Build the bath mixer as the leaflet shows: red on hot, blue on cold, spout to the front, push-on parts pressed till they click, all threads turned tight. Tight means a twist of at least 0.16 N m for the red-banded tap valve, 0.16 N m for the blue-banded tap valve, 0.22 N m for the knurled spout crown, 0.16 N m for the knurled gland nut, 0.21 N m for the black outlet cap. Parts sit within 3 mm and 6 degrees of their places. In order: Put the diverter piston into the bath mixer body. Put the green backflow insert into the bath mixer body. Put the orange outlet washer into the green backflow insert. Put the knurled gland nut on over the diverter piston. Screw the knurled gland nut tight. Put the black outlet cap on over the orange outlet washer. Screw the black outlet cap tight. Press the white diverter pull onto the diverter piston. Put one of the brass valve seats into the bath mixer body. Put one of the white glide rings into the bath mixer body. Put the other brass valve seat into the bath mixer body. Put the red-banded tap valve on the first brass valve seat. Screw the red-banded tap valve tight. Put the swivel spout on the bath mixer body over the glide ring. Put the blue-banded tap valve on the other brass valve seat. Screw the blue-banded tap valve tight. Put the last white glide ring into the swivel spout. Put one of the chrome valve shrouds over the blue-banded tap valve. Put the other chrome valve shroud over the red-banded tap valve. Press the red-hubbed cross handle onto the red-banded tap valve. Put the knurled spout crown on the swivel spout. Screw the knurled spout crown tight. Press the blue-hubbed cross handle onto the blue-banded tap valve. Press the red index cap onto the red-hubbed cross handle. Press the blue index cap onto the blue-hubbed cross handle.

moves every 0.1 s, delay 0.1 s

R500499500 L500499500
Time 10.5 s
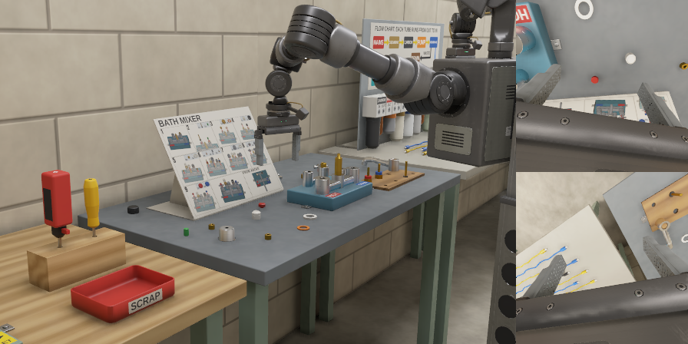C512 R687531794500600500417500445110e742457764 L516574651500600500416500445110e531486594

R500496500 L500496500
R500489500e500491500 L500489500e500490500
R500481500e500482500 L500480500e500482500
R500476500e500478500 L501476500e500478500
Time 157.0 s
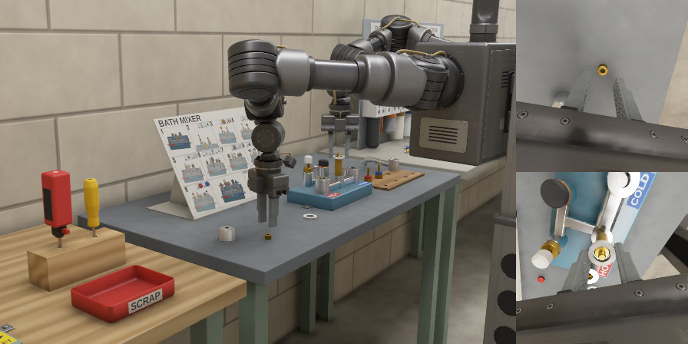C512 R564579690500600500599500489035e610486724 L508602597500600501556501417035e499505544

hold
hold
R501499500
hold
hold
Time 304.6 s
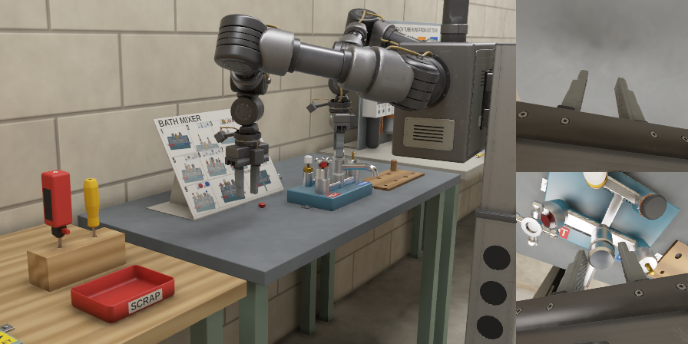C512 R564576690500600500490500600045e586481741 L495589617500600501572500569039e493493562

R500499500500447500500
R500498500500448500500
R500498500500448500500
R500499500499448500500e501496499
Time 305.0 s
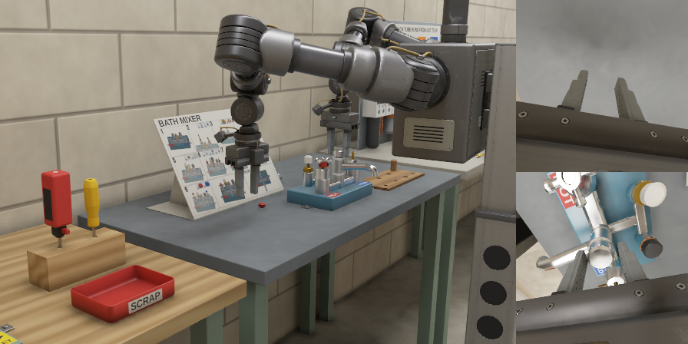C512 R564576690500600500422500563045e586480740 L495589617500600501572500569039e493493562

R500499500499448500500
R500499500500448500500
R500499500500448500500
R500499500500447500500
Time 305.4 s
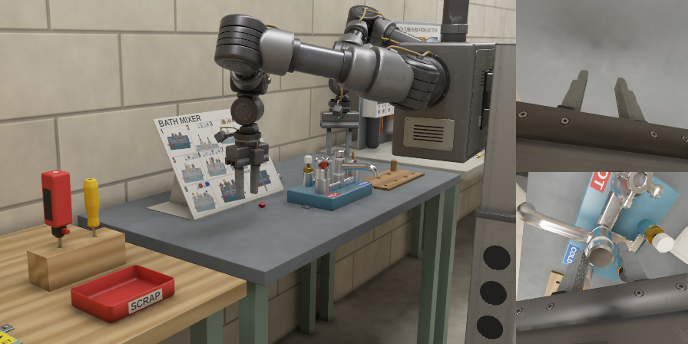C512 R564576690500600500402500480045e586479740 L495589618500600501572500569039e493493562

R500499500500448500500e501496499
R501499500500456500500
R501498500500476500500
hold
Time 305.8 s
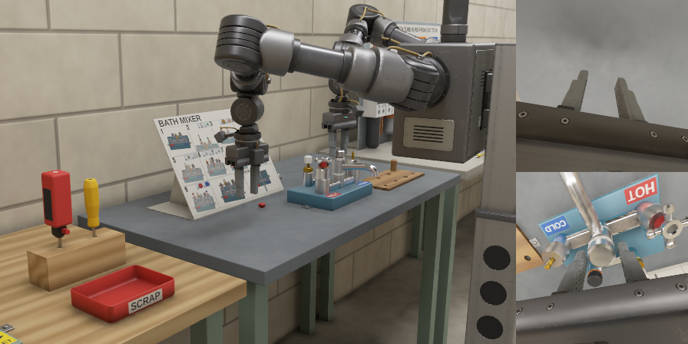C512 R564576690500600500437500422045e587478740 L495589618500600501572500569039e493493562

hold
R500499500500501500481
hold
R500499500
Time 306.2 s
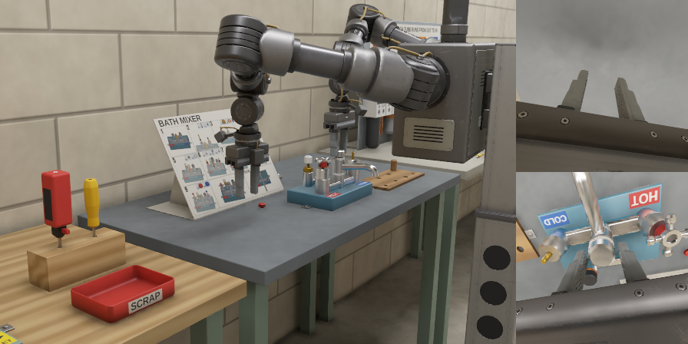C512 R564576690500600500438500421045e587477740 L495589618500600501572500569039e493493562

hold
hold
hold
R500499500500508500492
R500499500500528500500
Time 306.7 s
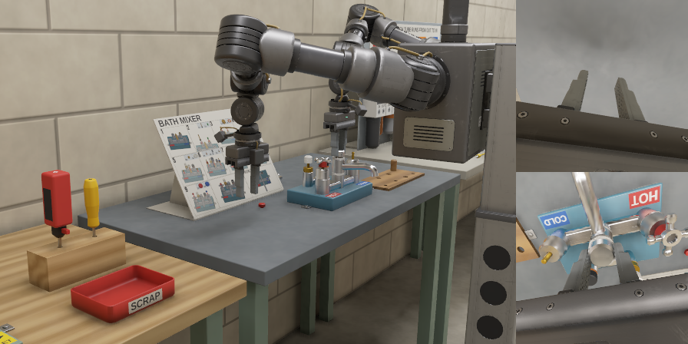C512 R564576690500600500438500421033e587477740 L495589618500600501572500569039e493493562

R500499500500545500500
R500499500500552500500e500501501
R500499500500552500500
R499499500500553500500
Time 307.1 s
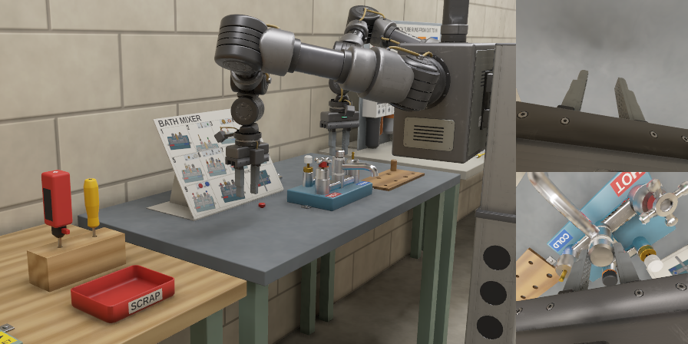C512 R564576690500600500406500467033e587478740 L495589618499600501572500569039e493493562

R499499500500553500500e500502501
R499499500500552500500
R499499500500553500500
R498499500500552500500e499501500
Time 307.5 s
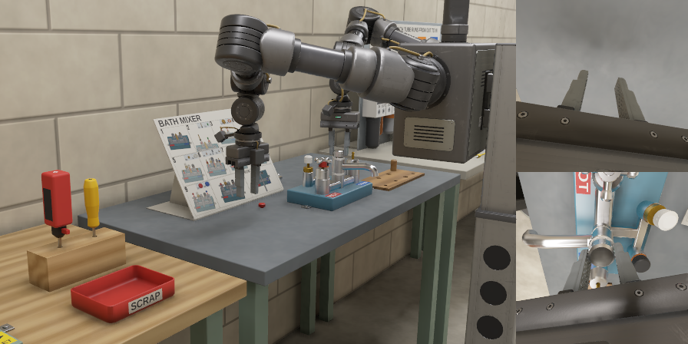C512 R564576690500600500410500544033e587479741 L496589617499600501572500569039e493493562

R498499500500553500500
R498499500500552500500
R498499500500552500500
R497499501500553500500e500501500
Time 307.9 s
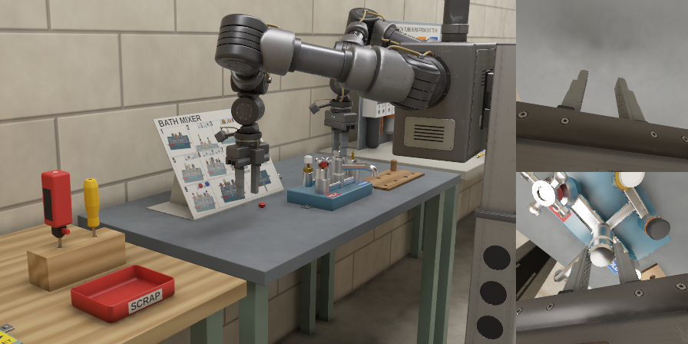C512 R565576690500600500467500595033e586481741 L496588617499600501572500569039e493493562

R497499501500553500500
R497499501500552500500
R497499501500552500500
R497499502500553500500e500500499
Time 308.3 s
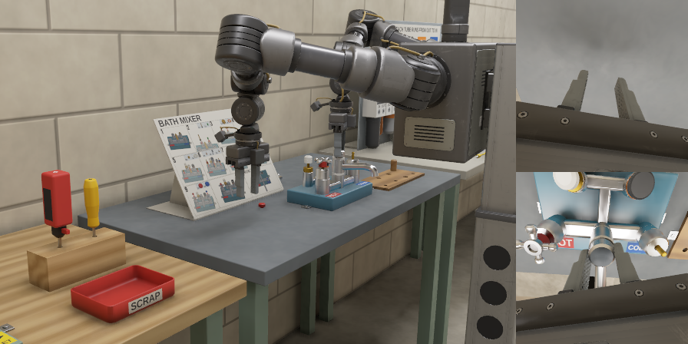C512 R565576690500600499544500590033e586482742 L496588617499600501572500569039e493493562

R498499502501553500500
R498499502501553500500
R498499502500553500500
R498499502501553500500e499501500
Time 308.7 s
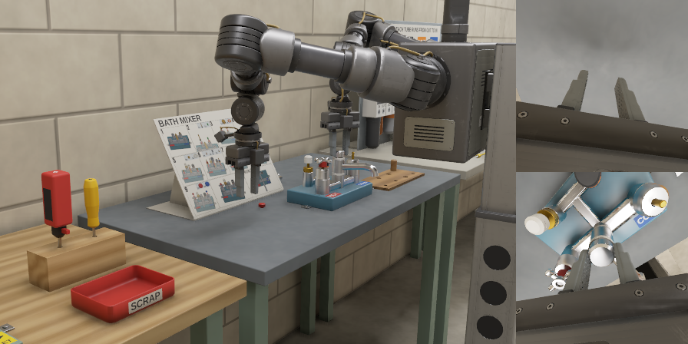C512 R564576690500600499595500533033e586483742 L496589617499600501572500569039e493493562

R499499503501553500500
R499499503500553500500
R499499503500553500500e500502499
R499499502500553499500
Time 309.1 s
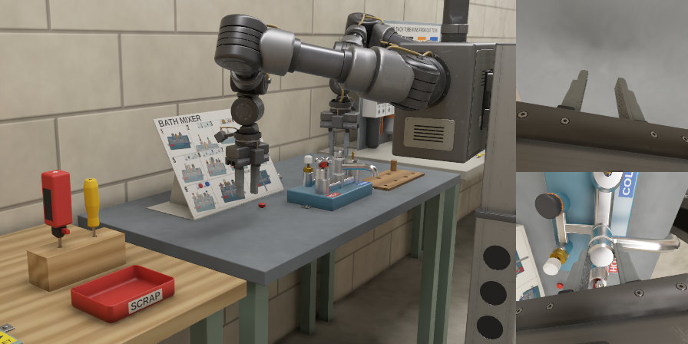C512 R564576690500600499590500456033e586484743 L495589617499600501572500569039e493493562

R500499502500553499500
R500499502500552500500e500501500
R500499502500544500500
R500499502500524499500
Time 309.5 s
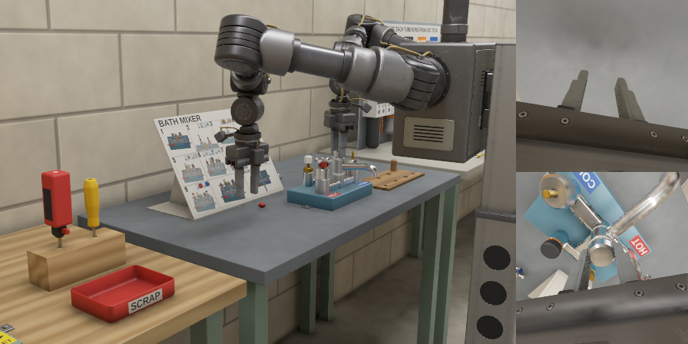C512 R564576690500600500531500405033e586485743 L495589617500600501572500569039e493493562

hold
R500499501500501500500
hold
hold
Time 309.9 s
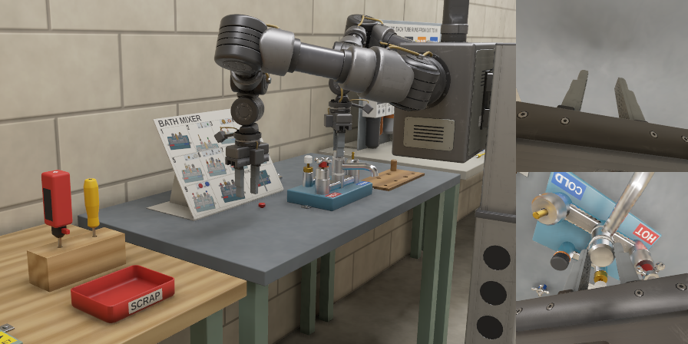C512 R564576690500600500510500401033e586485743 L495589617500600501572500569039e493493562

R500499501500500500511
hold
hold
hold
R501499500500491500500
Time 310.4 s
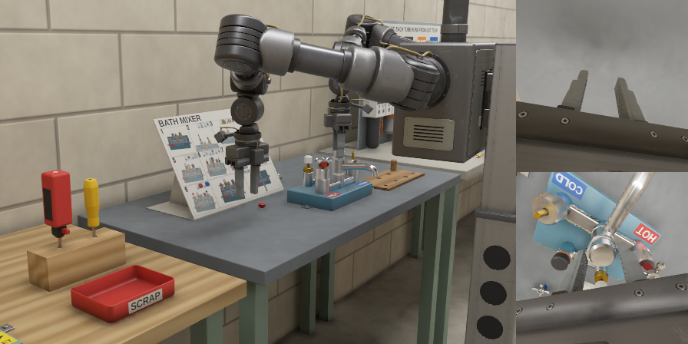C512 R564577690500600500510500400044e586485743 L495589618500600501572500569039e493493562

R501499500500471500500
R500499500500455500500e501496500
R500499500500449500500
R500499500500448500500
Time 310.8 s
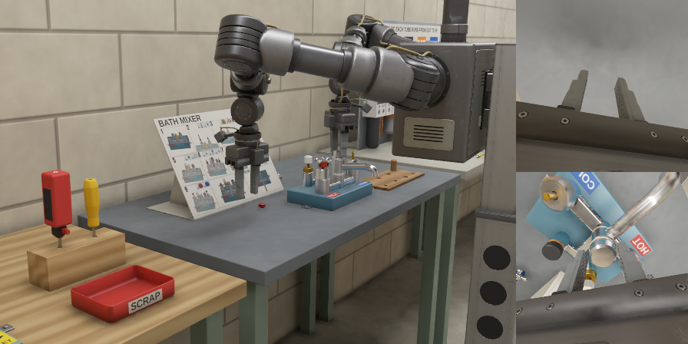C512 R564577690500600500546500411044e586484743 L495589618500600501572500569039e493493562

R500499500500447500500
R500499500500447500500e501495500
R500499500500448500500
R501498500500448500500
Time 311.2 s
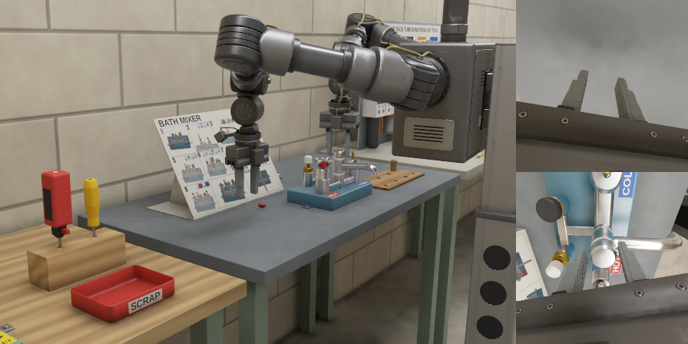C512 R564577690500600499595500470044e586483742 L495589618500600501572500569039e493493562

R501499500500448500500
R500499500500448501500
R500499500500448500500e500496498
R500499500500448500500
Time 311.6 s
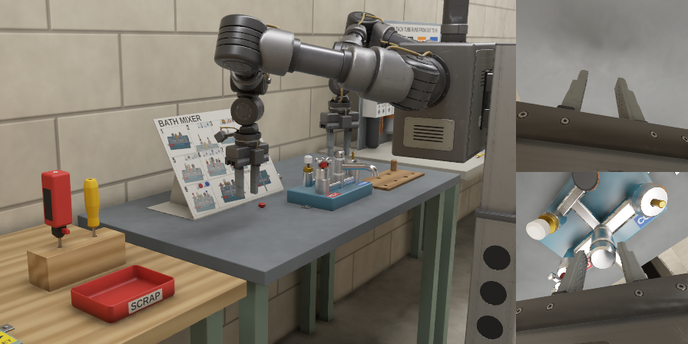C512 R564577690500600500589500547044e586483742 L495589618500600501572500569039e493493562

R500499500500448500500
R500499500500448500500
R500499500500448500500e501494499
R500499500500448501500
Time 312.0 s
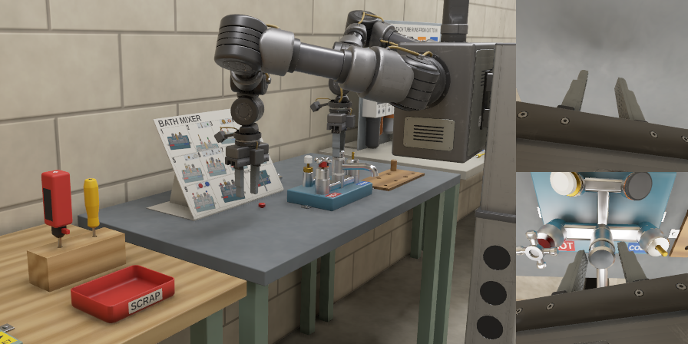C512 R564577690500600500521500598044e586481741 L495589617500600501572500569039e493493562

R500498500500447501500
R501499500500448500500
R500499500500447500500
R500499500500448500500e500496497
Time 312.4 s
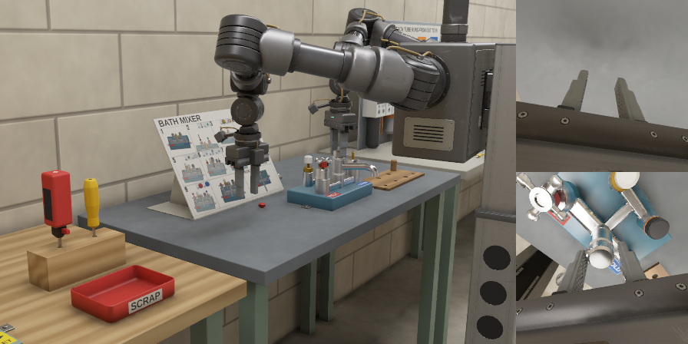C512 R564577690500600500445500584044e586481741 L495589617500600501572500569039e493493562

R500499500500448500500
R501499500500448500500
R500498500500448500500
R500498500500448500500e500497497
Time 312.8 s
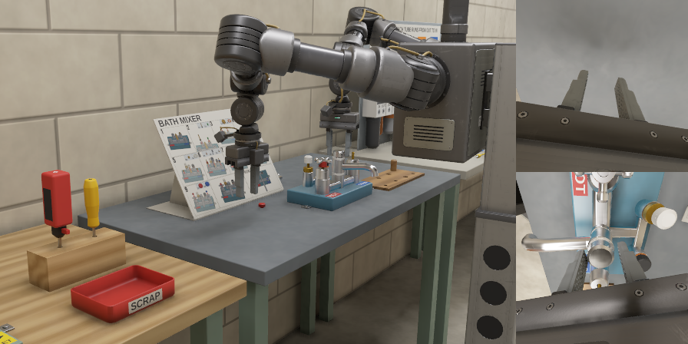C512 R564577690500600500405500530044e586480741 L495589617500600501572500569039e493493562

R500499500500447500500
R500499500500448500500
R500499500500448500500e500496497
R500499500500456500500
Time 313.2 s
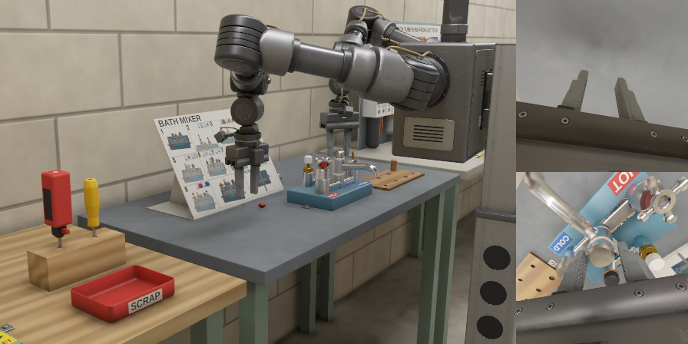C512 R564577690500600500411500454044e586479740 L495589617500600501572500569039e493493562

R500499500500476500500
R500499500500493500500
hold
R501499500500500500482
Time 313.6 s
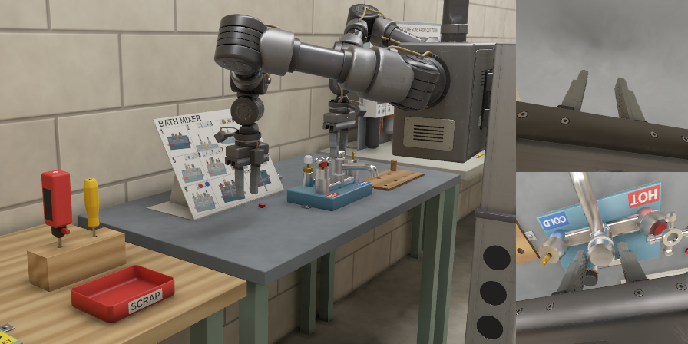C512 R564577690500600500437500422044e586478740 L495589617500600501572500569039e493493562

hold
hold
hold
hold
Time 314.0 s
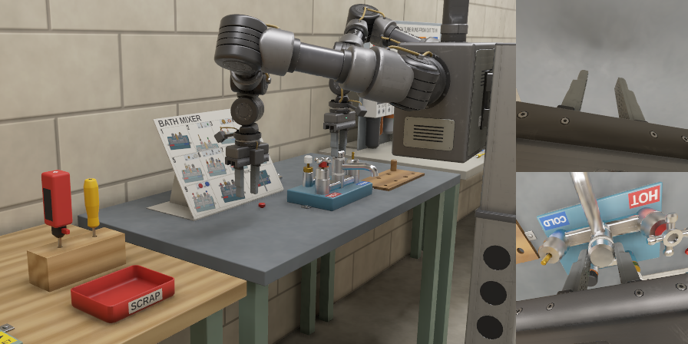C512 R564577690500600500437500422034e586478740 L495589617500600501572500569039e493493562

hold
R500499500500509500500
R500499500500529500490
R500499500500545500500
R500499500500551500500
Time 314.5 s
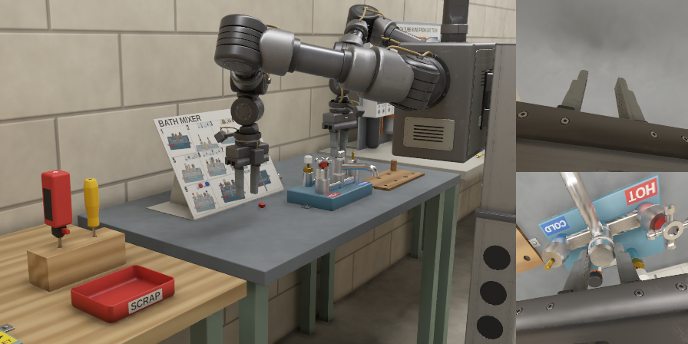C512 R564577690500600500424500436034e586478740 L495589618500600501572500569039e493493562

R500499500500552500500e500500500
R499499500500552500500
R499499500500553500500
R499499500500553500500
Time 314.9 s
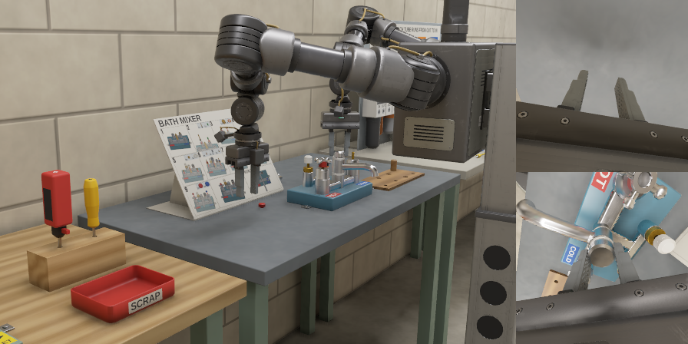C512 R564577690500600500400500507034e586479740 L496589618499600501572500569039e493493562

R499499500500552500500e500501500
R498499500500552500500
R498499500500552500500
R498499500500552500500
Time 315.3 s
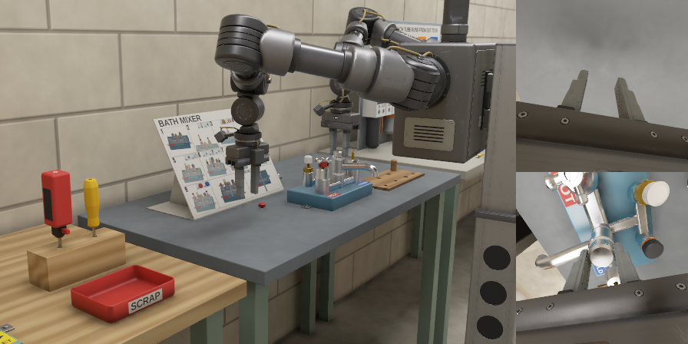C512 R565577690500600500434500576034e586480741 L496589617499600501572500569039e493493562

R498499500500553500500e500501501
R498499501500553500500
R497499501500553500500
R497499501500552500500e500501501
